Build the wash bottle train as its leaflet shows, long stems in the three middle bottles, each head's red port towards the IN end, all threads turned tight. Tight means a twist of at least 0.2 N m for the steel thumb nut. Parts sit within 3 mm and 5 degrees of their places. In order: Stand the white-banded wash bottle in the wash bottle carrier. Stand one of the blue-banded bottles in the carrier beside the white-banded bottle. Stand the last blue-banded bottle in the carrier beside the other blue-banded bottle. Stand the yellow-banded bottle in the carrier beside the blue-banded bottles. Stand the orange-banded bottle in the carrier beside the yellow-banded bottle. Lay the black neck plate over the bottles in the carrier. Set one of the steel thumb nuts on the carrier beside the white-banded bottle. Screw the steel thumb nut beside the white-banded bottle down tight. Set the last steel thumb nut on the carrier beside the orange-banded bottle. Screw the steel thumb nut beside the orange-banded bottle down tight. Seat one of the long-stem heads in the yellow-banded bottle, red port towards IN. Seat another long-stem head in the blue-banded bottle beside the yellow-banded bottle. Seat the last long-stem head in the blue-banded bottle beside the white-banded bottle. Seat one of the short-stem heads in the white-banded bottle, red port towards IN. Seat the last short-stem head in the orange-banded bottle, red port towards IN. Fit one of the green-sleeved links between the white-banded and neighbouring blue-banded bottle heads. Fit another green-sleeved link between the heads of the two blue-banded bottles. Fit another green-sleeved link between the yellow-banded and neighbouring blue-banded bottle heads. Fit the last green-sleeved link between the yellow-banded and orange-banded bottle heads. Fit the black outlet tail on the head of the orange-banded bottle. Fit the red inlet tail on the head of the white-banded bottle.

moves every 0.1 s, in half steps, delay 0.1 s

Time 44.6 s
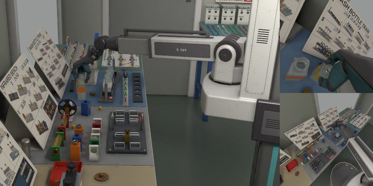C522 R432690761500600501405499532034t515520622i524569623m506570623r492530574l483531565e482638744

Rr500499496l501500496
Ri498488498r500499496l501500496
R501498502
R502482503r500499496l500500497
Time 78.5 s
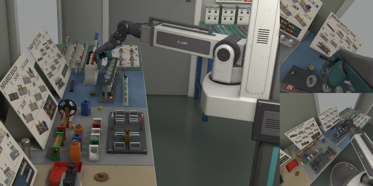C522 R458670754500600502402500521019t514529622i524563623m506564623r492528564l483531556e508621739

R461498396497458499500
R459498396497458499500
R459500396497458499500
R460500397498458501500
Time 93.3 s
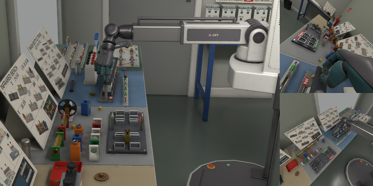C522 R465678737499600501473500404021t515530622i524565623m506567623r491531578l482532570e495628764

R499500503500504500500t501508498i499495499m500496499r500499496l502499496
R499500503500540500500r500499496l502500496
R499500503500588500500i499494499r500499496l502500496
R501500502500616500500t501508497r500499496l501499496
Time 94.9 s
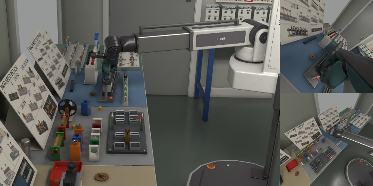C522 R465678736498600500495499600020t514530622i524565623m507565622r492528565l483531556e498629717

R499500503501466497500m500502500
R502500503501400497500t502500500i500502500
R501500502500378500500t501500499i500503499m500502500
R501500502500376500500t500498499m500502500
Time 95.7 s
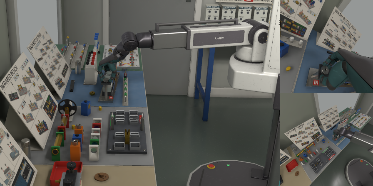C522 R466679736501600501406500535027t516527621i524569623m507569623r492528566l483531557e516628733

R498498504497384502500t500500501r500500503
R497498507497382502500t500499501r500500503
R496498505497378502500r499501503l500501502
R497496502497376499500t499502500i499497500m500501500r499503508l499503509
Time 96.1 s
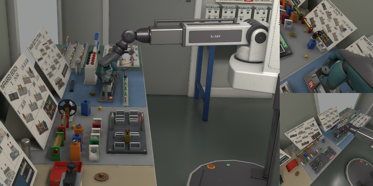C522 R466679737500600502412501453028t516526622i524569623m507570623r492528571l483530562e515628752

R497496502497376499500t499505500i499496500
R497496502496420500500i499495500
R497498502496514500500t500504500i500495500
R499500503497588499500t500504500i500501500
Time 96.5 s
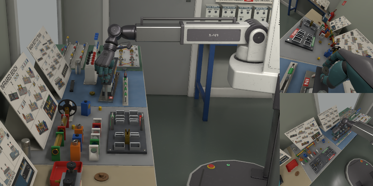C522 R465679737499600501459501409023t515530622i524566623m507571623r491531578l482532570e499628763

R501498502498618501500t501502500i500498500m500499500r500500499
R499498503499622503500t501506498i499496499m500497499r500499497l501499499
R498498501500620504500t502509497i498491498m500494499r500499496l501499496
R497498502500618504500i498490498r500499496l502499496
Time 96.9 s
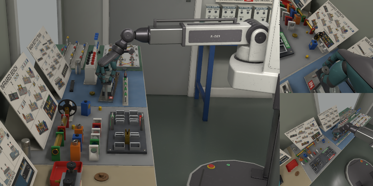C522 R466679736501600500405501469021t515533622i524567623m507570622r491531577l482532569e514628753

R497498502499618503500t501508497r500499496l502499496
R497498502501618502500r500499496l502500496
R498498504501620502500r500499496l501499496
R498498504501622502500t499509497m500498499r500499496l501499496
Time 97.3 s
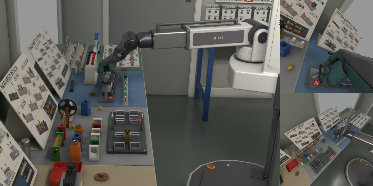C522 R465679736500600500414500551019t516532621i524566623m507568622r492530573l484531563e517628734

R498498504503622501500r500499496l500499496
R498498504502624499500t499506498i499495499r500500498l500500498
R499498506500624500500t500502499i500499500m500500501r500500501l500501501
R500498504500608500500t501500500i500501500m500501500r500501502
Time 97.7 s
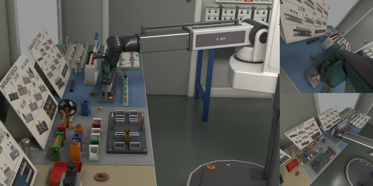C522 R465679736499600500486500599020t516531622i524565623m507567622r492529570l484530559e500629718

R500498504501564497500i500502500l500500502
Rt502501500i500502500m500502500l500500502
Rt502501499i500502500m500502500
Rt502500499i500503500m500503500
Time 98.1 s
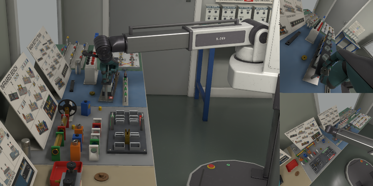C522 R465678736499600501525499597025t515528622i524567623m507568622r492530572l483531562e486629715

R499502503498486501500m500501500
R499502503498442501500t502501499
R501500502499400498500t501502499m500498500
R503500501502380499500
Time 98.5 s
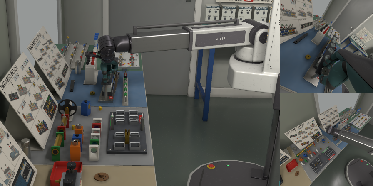C522 R465679736499600500498500600027t517527621i524569623m507570622r492530572l483531562e491629716

R503500501500376500500m500499500
R501500502500376500500
R502498503498376501500t499500500
R501498502498378501500t499499501i500501500r500500501l500500502
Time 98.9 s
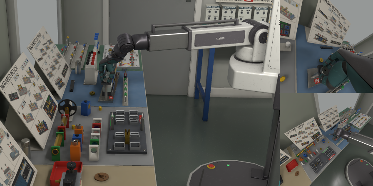C522 R465679736501600501421500562026t517528621i524569623m507568622r492530572l483531562e512629726

R499498503498382501500t499498501m500501501r500501503l500500504
R499500503498382501500t499498501
R499498506497382502500i499500500r500501503l500500504
R498498504497380502500t499499500
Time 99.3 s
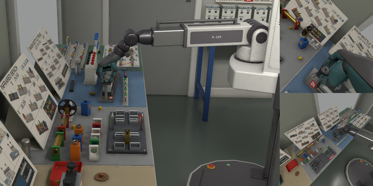C522 R466679736501600502402501481028t516526622i524570623m507570623r492531575l483531565e517628745

R498498504497378499500t499502500i499496500r500500502l499502505
R497498502497376499500t499505500i500493500
R495496503496392500500i500493500
R498496504496474500500t500504500i500499500
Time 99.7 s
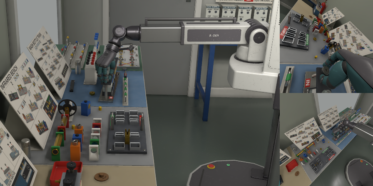C522 R465679737499600502451501413024t515529622i524566623m507570623r492531578l482532570e504628761

R499498503497564499500t500504500
R503500501497612499500t500504499i499495499m500497499
R501500502498622501500t501507497i499492498m500494498r500499496l501499497
R498498501499622503500t502510496i499489498m499493498l501499496
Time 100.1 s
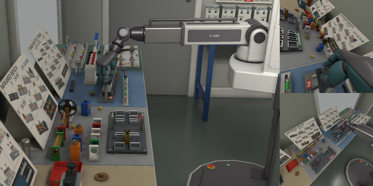C522 R466679737500600501419500442021t514532622i524567623m507568623r492531578l482532570e509628759

R498498501501618502500r500499496l502499496
R498498501501616502500r500499496l502500496
R498498501501618502500t502510497m500497499r500499496l502500496
R498498501501620502500r500499496l501499496
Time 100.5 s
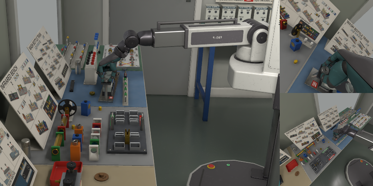C522 R465679736500600500403500523019t515532621i525566623m506566622r492530573l483531565e518629741

R497498502503622501500r500499496l500499496
R498498504503624501500r500499496l500499496
R498498504501624502500t502509497i498493499l500500498
R498498504500624500500t501505499i499498500m500499500r499500500l500500501
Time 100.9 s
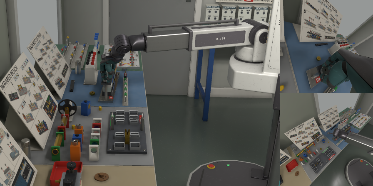C522 R465679736499600500456500590019t515531622i525565623m506565622r492529569l484530559e508629722

R498500504501616497500t500501500i500501500m500501500r500501502
R498500504501544497500t500501499i501502500m500502500
R499500503501450497500t501501499i501502500m500502500
R502500503501392497500t501501499i500502500m500502500
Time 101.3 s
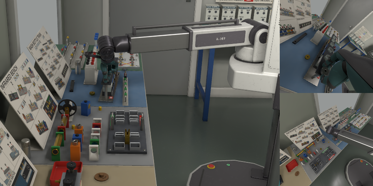C522 R465679736499600501505500600023t514528622i525565623m506566622r492529571l483530561e490629716

R502500503499376498500t501500499i500503500m500503500
R501500502500376500500t500498500i500504500m500503500
R501500502500376500500t500498500i500503500m500501500l500500501
R501500502500376500500m500499500
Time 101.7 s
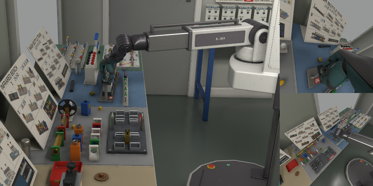C522 R465679736500600501427499569027t515527622i525569624m506569622r492529571l483530561e510629725

R499498503498380501500i499501499m500499500r500501503l500500504
R499498503497382502500m500500501r499501503l500500504
R498498504497382502500m500501501r499501503l499502507
R499498506498380501500r499501503l499502504
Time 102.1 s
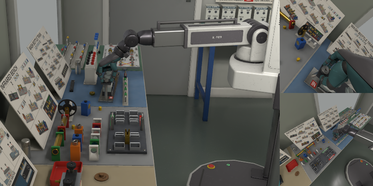C522 R466679736500600502401501490028t515526622i524570623m506569622r492530574l483530564e518629743

R498498504497378499500i500501500r500501504l499502505
R497498502496376500500t500503500i500497500l500501504
R495496503496376500500t500504500i500494500
R495496503496406500500t500504500i500491500
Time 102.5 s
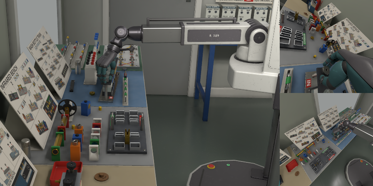C522 R466679737499600502444501417027t515527622i524569623m506570623r491531578l482532570e506629760

R495496503496454500500t500504500i500496500
Rt500503500i499501500
Rt500499500i499499500m500499500
Rt500503499i499495499m500497499r500499498l500500499
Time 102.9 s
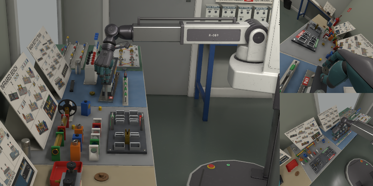C522 R465679737499600501473500404022t515531622i524566623m506570623r492532579l482532570e495629764

R499500503500530500500i499494499r500499496l501499497
R501500502500578500500t500505499m500497499l501499496
R501500502500612500500r500499496l501499496
R501500502500622500500t501505498i499495499m500497499r500499496l501500496
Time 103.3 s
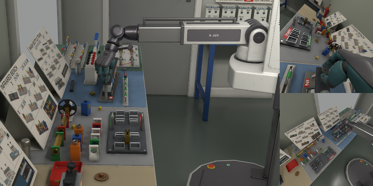C522 R465679737500600501441501420020t514531622i524565623m506568623r492531575l482531567e502629762

R499500503499622503500t502506498i499494499m500496499r500499496l501500496
R499500503499620503500t502507498i499493499r500499496l501500496
R499500503501618502500t501508497i499491498m500495498r500499496l501500496
R499500503501616502500t501509497i498490498m500494498r500499496l501500496
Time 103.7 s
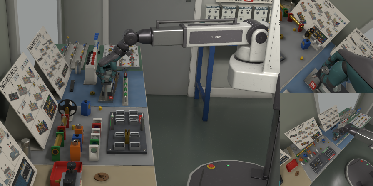C522 R465679736500600499400500494019t516532621i524565623m506568622r492529571l483531562e517629748

R499500503504618502500r500499496
R498500504503622501500i498491498m500495499r500499496l500500497
R498500504503624501500m500496499r500500496
R498500504500624500500t499510497
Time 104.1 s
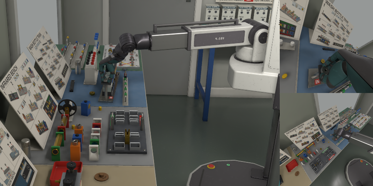C522 R465679736499600500431500572019t517531621i524564623m506566622r492528567l483531558e514629728

R499500503500622500500t499506498i499496499m500499499r500500499
R499500503500622500500t500501500i500501500m500501500r500500501l500500501
R499500503502578499500t501500500r500500502
R499500503501486497500i500502500m500502500
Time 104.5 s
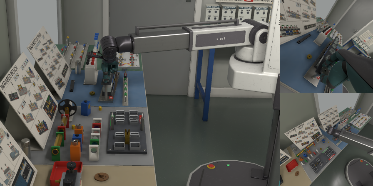C522 R465679736498600501509500600021t516529622i525564623m506566622r492528566l483531557e494629716

R502500503500410496500t501500499i500502500
R502500503501380497500i500502500m500502500
R501500502500376500500t499499499i500503500m500502500
R501500502498376501500m500501500
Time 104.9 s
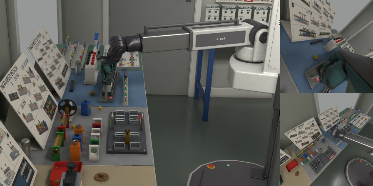C522 R465679737500600501452499588024t517528621i525567623m506568622r492528567l483531558e503629720

R501500502498376501500m500499500
R501498502498378501500i500502500m500499500r500500503l500500502
R499498503498380501500t499499501m500500501r500501506l500499506
R498496504497382502500i499501500r499502507l500500509
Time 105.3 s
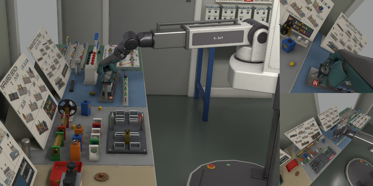C522 R466679737501600501402501519027t517527621i525570623m506568622r492528569l483531559e517629737

R498496504497382502500l500501507
R498496504497380502500
R497498502497376502500t499502500i500497500r500501503l499502505
R497498502496374500500t499505500i500499500r500501503
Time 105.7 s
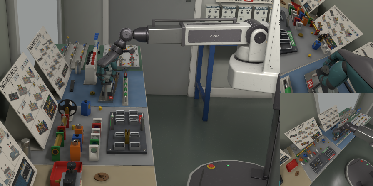C522 R466679737500600502421501438029t516526622i524571623m506570623r491530575l483531566e512629755

R497496502496404500500
R495496503496494500500t500505500
R498498501498578501500t500502500i500499500
R503498501498616501500t500504498i500496499m500497499r500500499
